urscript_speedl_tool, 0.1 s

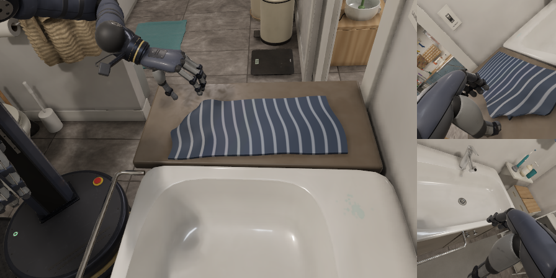R -338 342 278, 0 100 0, 62 0 -79, 96, tips 15 -12 123, 21 106 124, 4 106 125, -13 107 122, -28 104 102. L -121 521 626, 36 93 -9, -89 37 25, 64, tips 15 -7 124, 21 -86 125, 4 -86 126, -13 -87 121, -28 -89 109. Camera 1434, -9 74 66, 99 12 0

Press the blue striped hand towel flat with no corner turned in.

speedl(in_tool([0.000, 0.000, 0.000, 0.00, 0.00, 0.00]), a=5) # right
rq_move(0) # right
set_thumb([0.000, 0.000, 0.000]) # right
set_index([0.000, 0.000, 0.000]) # right
set_middle([0.000, 0.000, 0.000]) # right
set_ring([0.000, 0.000, 0.000]) # right
set_little([0.000, 0.000, 0.000]) # right
speedl(in_tool([0.016, -0.014, 0.028, -0.34, 0.06, 0.35]), a=5) # left
rq_move(113) # left
set_thumb([0.000, 0.000, 0.000]) # left
set_index([0.000, 0.000, 0.000]) # left
set_middle([0.000, 0.000, 0.000]) # left
set_ring([0.000, 0.000, 0.000]) # left
set_little([0.001, 0.011, 0.002]) # left
